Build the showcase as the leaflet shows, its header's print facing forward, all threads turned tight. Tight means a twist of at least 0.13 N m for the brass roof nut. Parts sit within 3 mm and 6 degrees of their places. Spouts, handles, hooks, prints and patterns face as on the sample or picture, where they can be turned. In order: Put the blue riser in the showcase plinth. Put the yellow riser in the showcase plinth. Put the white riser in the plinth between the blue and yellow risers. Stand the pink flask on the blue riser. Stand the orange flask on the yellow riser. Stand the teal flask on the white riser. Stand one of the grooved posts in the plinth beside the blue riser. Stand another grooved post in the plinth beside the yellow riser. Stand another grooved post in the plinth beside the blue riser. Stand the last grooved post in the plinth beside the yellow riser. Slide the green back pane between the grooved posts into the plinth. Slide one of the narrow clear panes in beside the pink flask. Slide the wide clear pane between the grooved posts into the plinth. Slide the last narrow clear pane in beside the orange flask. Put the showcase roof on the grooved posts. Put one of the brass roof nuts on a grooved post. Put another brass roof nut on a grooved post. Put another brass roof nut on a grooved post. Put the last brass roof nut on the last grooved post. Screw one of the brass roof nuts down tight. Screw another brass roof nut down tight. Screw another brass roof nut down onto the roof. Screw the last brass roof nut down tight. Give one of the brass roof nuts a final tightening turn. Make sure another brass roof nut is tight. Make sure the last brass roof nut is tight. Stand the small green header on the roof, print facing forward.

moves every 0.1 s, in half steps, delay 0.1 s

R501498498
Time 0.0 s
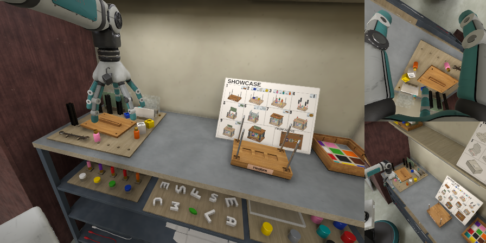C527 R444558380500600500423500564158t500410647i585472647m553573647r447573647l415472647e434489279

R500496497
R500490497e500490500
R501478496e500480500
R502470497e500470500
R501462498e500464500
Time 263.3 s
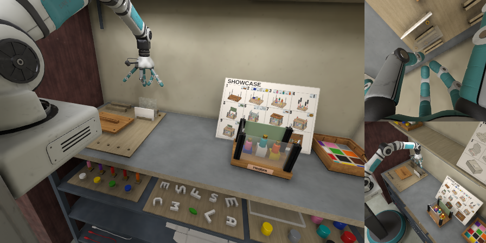C527 R448568492500600500526500597016t500484646i613464629m509513647r490513647l387463629e430470397

R506530499
R506556502t500499500
R508578503
R507582500
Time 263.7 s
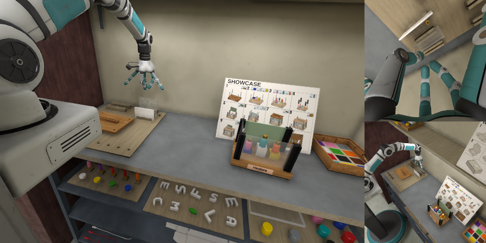C527 R448573493500600500526500597017t500483647i613464629m510514647r490513647l387463629e431473399

R504572498
R502552497
R501532496
R501514498
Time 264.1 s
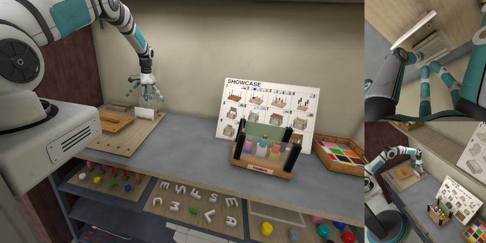C527 R449591493500600500526500597018t500483646i613464629m510514647r490513647l387463629e432482403

hold
hold
R501496496
hold
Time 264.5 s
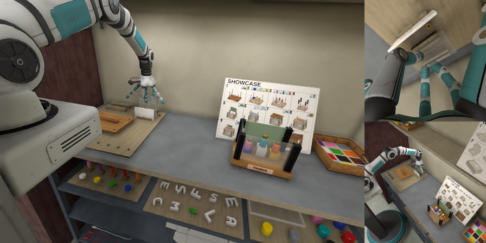C527 R449593493500600500526500597018t500483646i613464629m510514647r490513647l387463629e432483404

Rt500501500m499499500r502498500
Rt500505500m497496500r503495500
Rr503495499
Rt500505500m497496500r504495499
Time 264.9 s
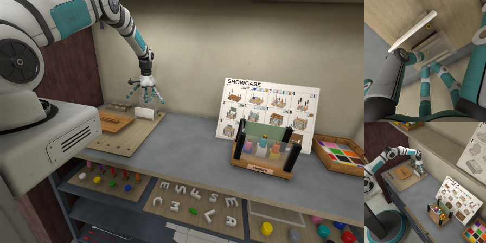C527 R449593493500600500526500597015t500484647i613464629m509513647r491512647l387463629e432483403

Rt500505500m496495500r504495500
Rt500505500
Rt500502500m495494501r503496501
Rt500505497m493492499r504495496
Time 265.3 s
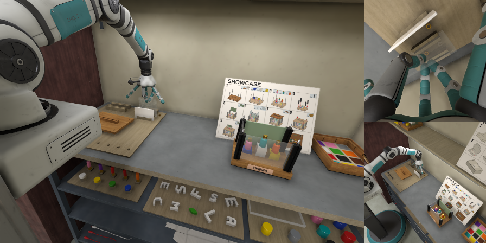C527 R449593493500600500526500597005t500490647i613464629m507509648r494508648l387463629e432483403

Rt500515490i496501503m490488489r510487489l503501502
Rt500524483i494502505m486482481r515481482l506502505
Rt500526481i494502505m485481479r516480481l506502505
Ri494502505r516479482l506502505
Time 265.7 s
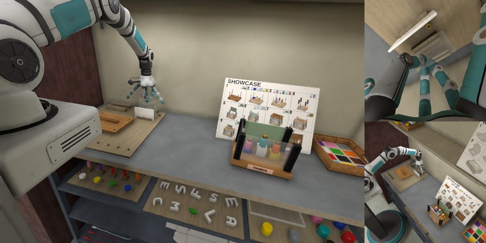C527 R449593493500600500526500597001t500491646i609465632m506506648r495506647l390464632e432483403

Ri494502505r515479482l506502505
Ri494502504m484480482l506502505
Ri494502504l506502504
Ri505498495l495499495
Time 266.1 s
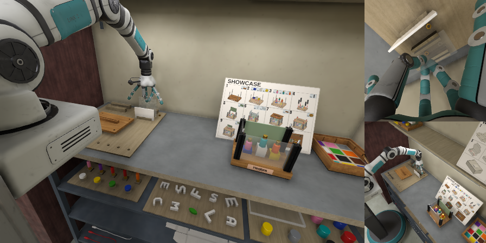C527 R449593493501600500526500597001t500492646i603467637m506507647r495506647l396466637e432483403

Rl495499496
Ri508497493l493498494
Ri507497494l493498493
Rm484481482
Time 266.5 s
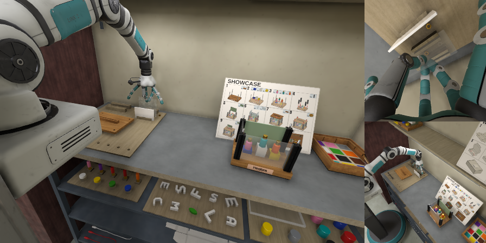C527 R449593493501600500526500597001t500492646i606466634m506507647r495506647l395466635e432483403

hold
hold
hold
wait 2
R501486498
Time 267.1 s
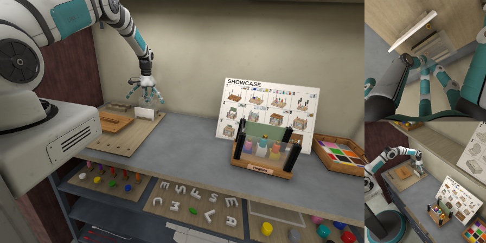C527 R449593493501600500526500597001t500492646i611463630m506507647r495506647l391465631e432483403

R501474498
R502460497
R505450493
R519440484499506502500
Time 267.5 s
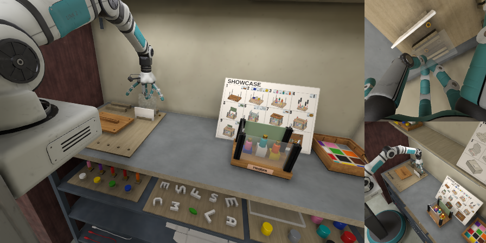C527 R449587493501600500526500597001t500492646i611463630m506507647r495506647l391465631e432480402

R539438474499514502500
R566440456500526500500
R588444440500534500500
R598448432500538500500
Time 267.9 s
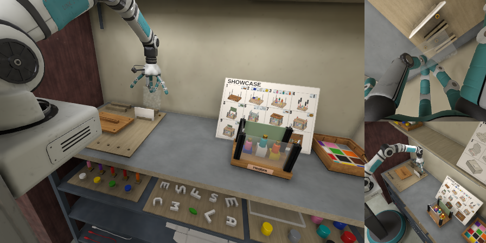C527 R457576488500600500536500593001t500492646i611463630m506507647r495506647l391465631e435471397

R599450431500538500500
R597452427500538500500
R595452426500538500500
R593454422498540499500
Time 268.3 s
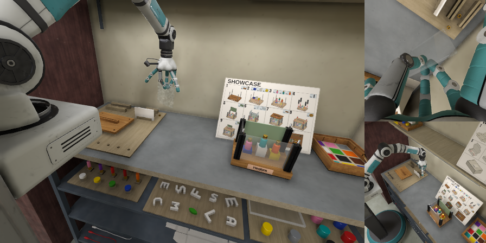C527 R479565473500600500561500579001t500492646i611463630m506507647r495506647l391465631e443460387

R590454419498540499500
R587454417500538500500
R586454414499538502500
R582454413497538500500
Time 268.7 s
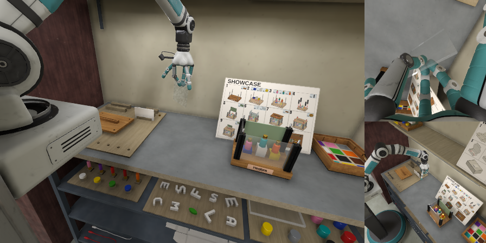C527 R499556456500600501582500558001t500492646i611463630m506507647r495506647l391465631e450452376

R577456417498536499500
R564464428500530500500
R552470441500524500500
R535480461498518499500
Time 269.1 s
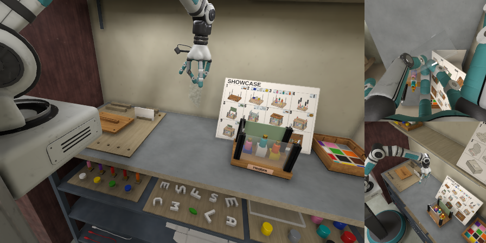C527 R517546438499600500595501532001t500492646i611463630m506507647r495506647l391465631e454447366

R521486478498510499500
R508492489498504499500
hold
hold
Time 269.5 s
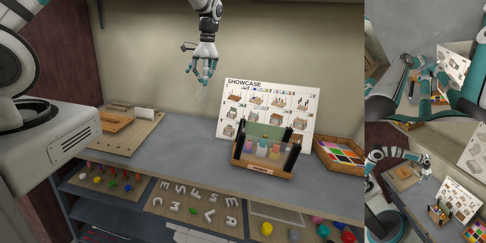C527 R521544433500600500597500525001t500492646i611463630m506507647r495506647l391465631e456446363

hold
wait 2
R496500499
hold
hold
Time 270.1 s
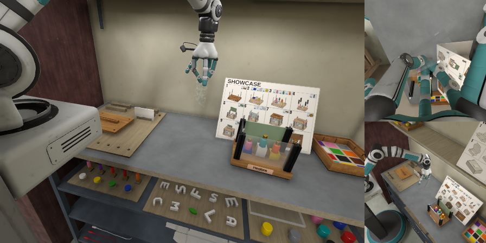C527 R521544434500600499597500526001t500492646i611463630m506507647r495506647l391465631e456446364

hold
B500497500
B500488500
B500475500
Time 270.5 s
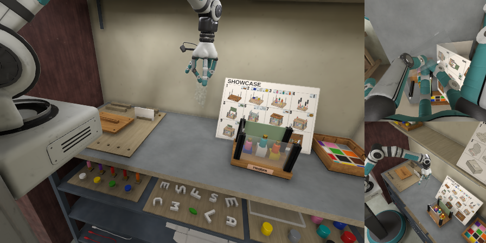C527 R521544433500600499597500526001t500492646i611463630m506507647r495506647l391465631e456446363

R506498495502500501500 B499462500
R509500494 B499452500
B499444500
B500441501
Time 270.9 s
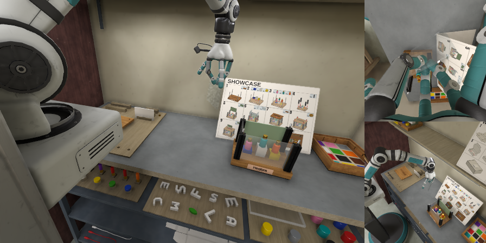C527 R538544428500600500597500526001t500492646i611463630m506507647r495506647l391465631e470446359

B500440501
B499443500
B499448500
B499457500
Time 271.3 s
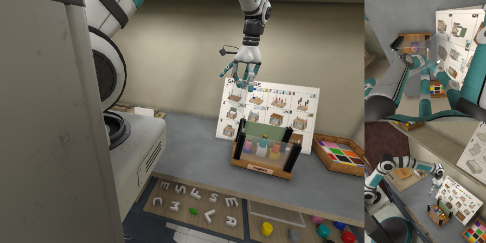C527 R560544423500600500597500526001t500492646i611463630m506507647r495506647l391465631e495446353

B500468500
B500480500
hold
hold
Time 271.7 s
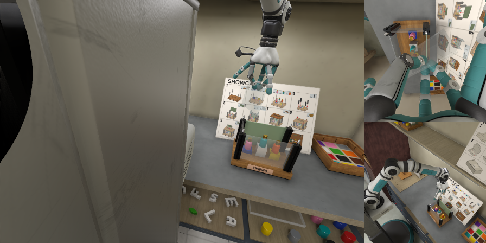C527 R575544419499600500597501526001t500492646i611463630m506507647r495506647l391465631e509446349

hold
hold
hold
hold
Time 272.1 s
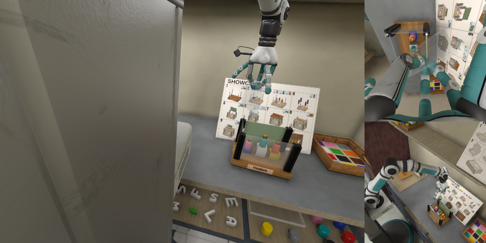C527 R574544419500600500597500526001t500492646i611463630m506507647r495506647l391465631e509446349

hold
hold
R500498497
R507498490500504500500
R518498481500510500500
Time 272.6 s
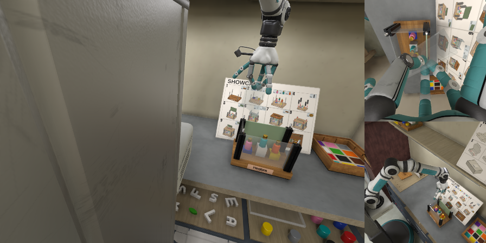C527 R575544419500600500597500526001t500492646i611463630m506507647r495506647l391465631e510446349

R538496468500518500500
R555496454499526502500
R575496436497536500500
R590496426498542499500
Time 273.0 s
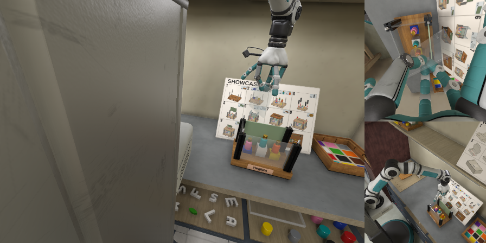C527 R583544413499600499599501513001t500492646i611463630m506507647r495506647l391465631e513447347

R594494420498544499500
R593494422497544500500
R577504434497538500500
R555518451497528498500
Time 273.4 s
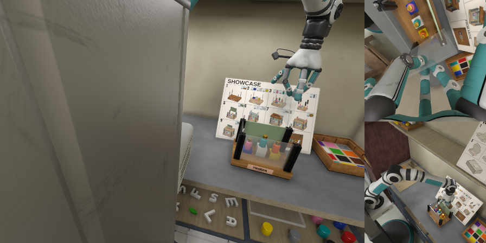C527 R603543397498600498598502480001t500492646i611463630m506507647r495506647l391465631e523452343

R526522474497514498500
R506522492
R497512498501500498500
hold
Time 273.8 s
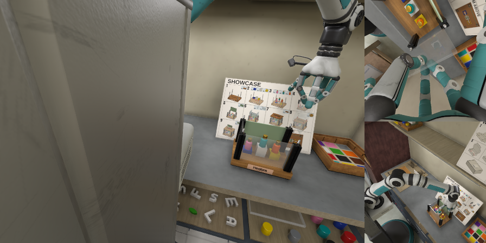C527 R611548390498600497595501468001t500492646i611463630m506507647r495506647l391465631e528456342

hold
hold
R497510498
R497522498500500497500
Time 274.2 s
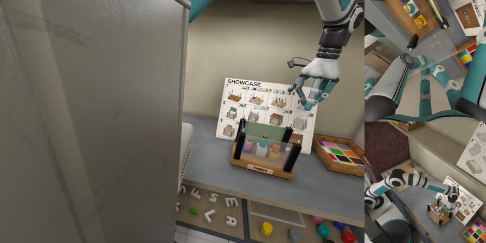C527 R611549390498600497595501468001t500492646i611463630m506507647r495506647l391465631e528455341

R495528497501500496500
R495526497501500496500
R495520497
R497514498
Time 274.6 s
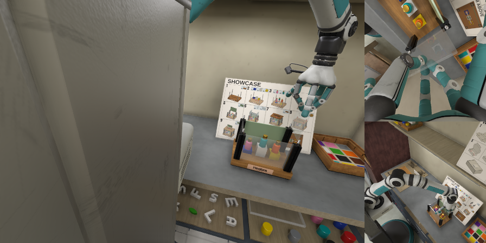C527 R611554390500600497595499468001t500492646i611463630m506507647r495506647l391465631e528456342

R498508499
R498504499
R497502498
R496502495
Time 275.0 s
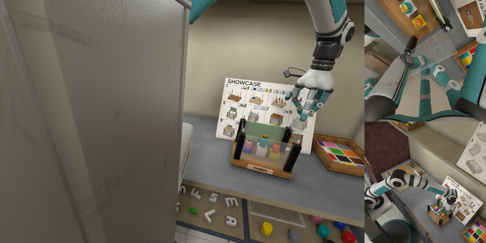C527 R611557390501600497595498468001t500492646i611463630m506507647r495506647l391465631e529457342

R495502497
R498502499498500499500
R499502502497500500500
R499502502497500500500
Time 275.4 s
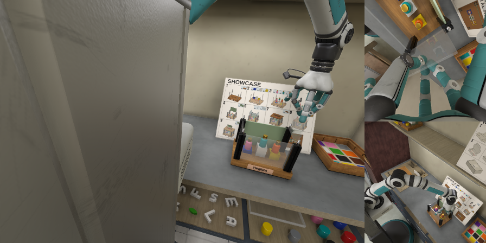C527 R610559389501600497595498468001t500492646i611463630m506507647r495506647l391465631e529457342

R497502500497500500500
hold
hold
hold
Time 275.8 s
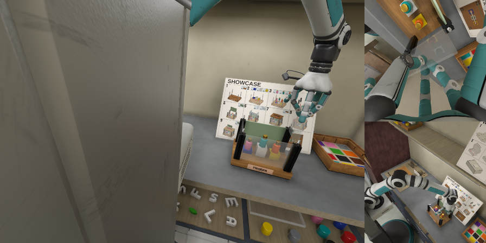C527 R610560390500600495595498468001t500492646i611463630m506507647r495506647l391465631e530458343

hold
R498510499
R499526502497500500500
R499546502
R497560500
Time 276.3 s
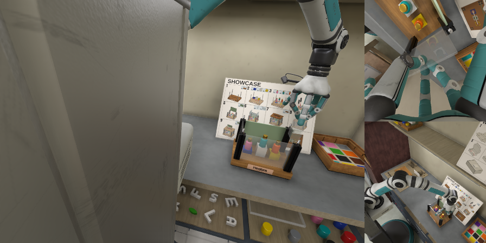C527 R611564390500600494595498468001t500492646i611463630m506507647r495506647l391465631e531460344

R497568498
R497566498500500500500
R498560499
R498550499
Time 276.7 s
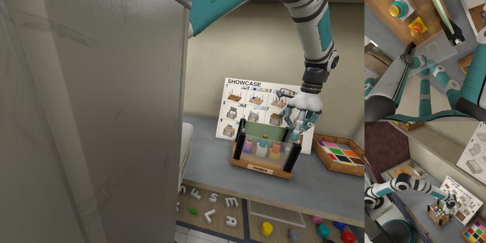C527 R611579390500600493595498468001t500492646i611463630m506507647r495507647l391465631e534466347

R497534498
R497518498
R497510498
R497506498
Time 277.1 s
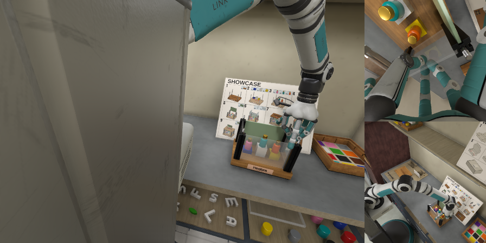C527 R611586390500600493595498468001t500492646i611463630m506507647r495507647l391465631e536470348

R498502499
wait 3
Rt500513492m491490492r508489492l499499499
Rt500499500m501500500r499500500l499500500
Rm501500500r499500500l500501500
Rm501500500r499500500l501500500
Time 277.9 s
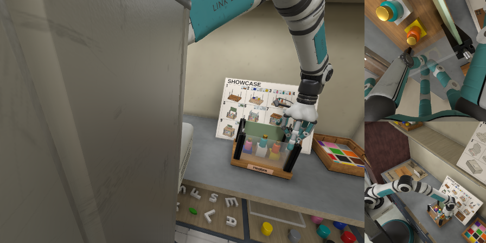C527 R611587390500600494595498468002t500492646i611463630m506507648r495507647l391465631e537471348

Rt500500499m501500499r499500499
Rt500499499m501501499r499501499
Rt500495499m503504499r497504499l498500499
Rt500493500i501500500m503506499r495506499l496499498
Rm501504500r497505500l499500500
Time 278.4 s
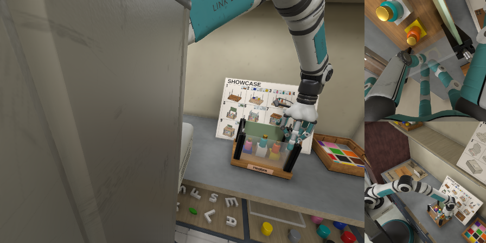C527 R611587390500600493595498468008t500488646i611463630m509510647r493509647l393465632e537471348

Rt500498501i501500500m500502500r499502500l497499499
Rl497499499
hold
hold
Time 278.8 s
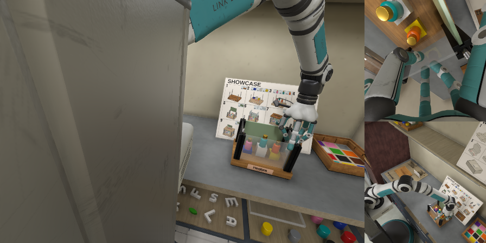C527 R611587390500600493595498468017t500483646i613463629m510514647r490513647l387464630e537471348

R497484498l499499499
R493468500
R471450509500494500500
R444444516500488500500l500500499
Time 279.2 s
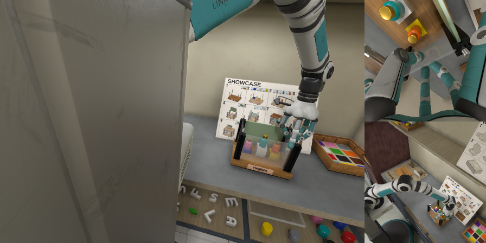C527 R611585390500600494595498468017t500484646i613463629m510514647r490513646l388464630e536469348

R411454528502482501500
R390470534500478503500
R382484538500476503500
R382492538500474503500l500500501
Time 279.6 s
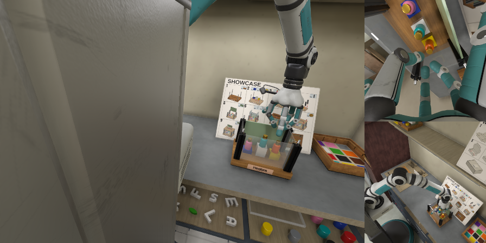C527 R593575396500600494598498480017t500484646i613463629m510514647r490513647l388463629e525456348

R382496538500474503500
R382496538502476501500l500500501
R380498540502476501500
R380500540502476504500
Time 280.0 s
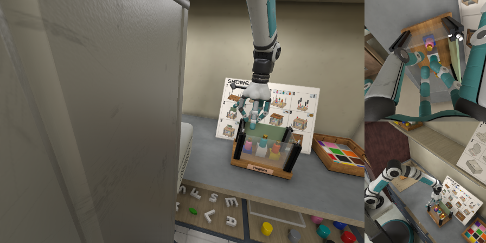C527 R567574405501600495600499499017t500484646i613463629m510514647r490513647l387463629e512448350

R383502539502474504500l499500499
R384504538500474503500
R383504539502476501500
R383506539502476501500
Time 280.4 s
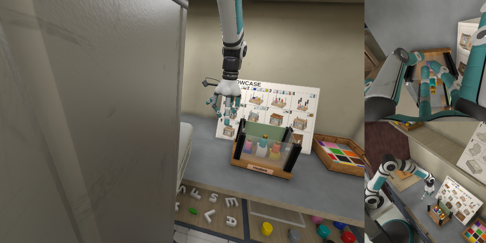C527 R541575413501600495598500518017t500484646i613463629m510514647r490513647l389464631e500444352

R383504539502474504500
R383506539502474504500
R383506539502476501500
R383506539502476501500
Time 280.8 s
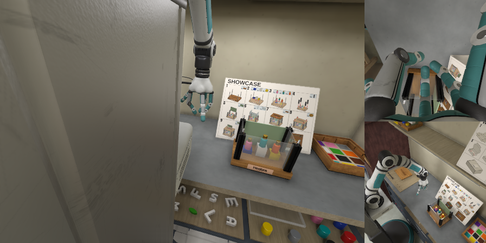C527 R516576422500600496593501537017t500484646i613463629m510514647r490513647l389464631e489442356

R384506538500476503500
R384506538500476503500
R383504539502474504500
R384504538503474502500
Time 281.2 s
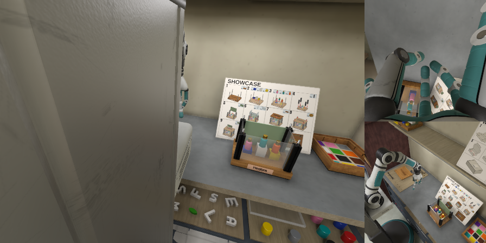C527 R490578431501600496585501553017t500484646i613463629m510514647r490513647l389464631e479444361

R386506539502476501500
R384504538502476501500
R384504538500474503500
R386504536502474504500
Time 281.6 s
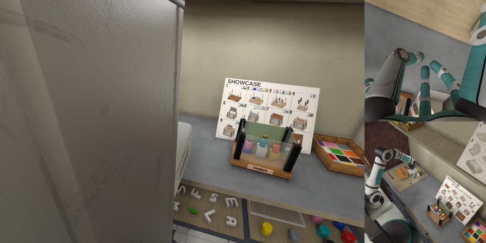C527 R464579440501600497573501568017t500484646i613463629m510514647r490513647l389464631e468448366

R386504536503476502500
R384504535502476501500
R383504537502476501500
R383504537502474501500
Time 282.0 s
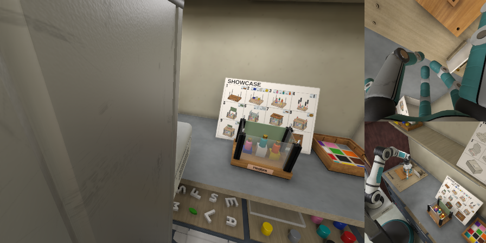C527 R438581448501600498559501581017t500484646i613463629m510514647r490513647l389464631e456455371

R386506536502474501500
R387506534503476502500
R396508531502478504500
R410510526500480503500
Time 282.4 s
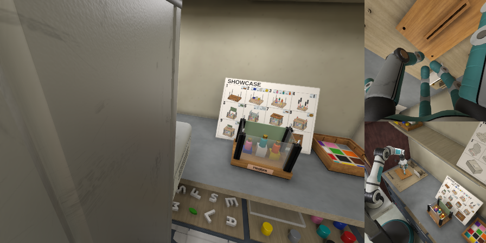C527 R415582456501600499544501590017t500484646i613463629m510514647r490513647l389464631e444465376

R444516516502488501500
R475520507
R496512499502498501500
hold
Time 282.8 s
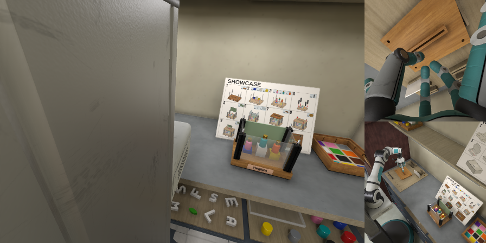C527 R398586461500600499534500594017t500484646i613463629m510514647r490513647l389464631e437475379

hold
hold
hold
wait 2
R505496496
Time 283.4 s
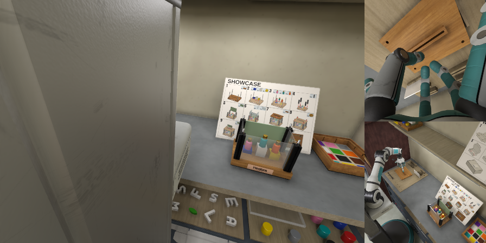C527 R398587461500600500533500594017t500484646i613463629m510514647r490513647l389464631e437475379

hold
hold
hold
R501512498t500496500m502502499r498503500
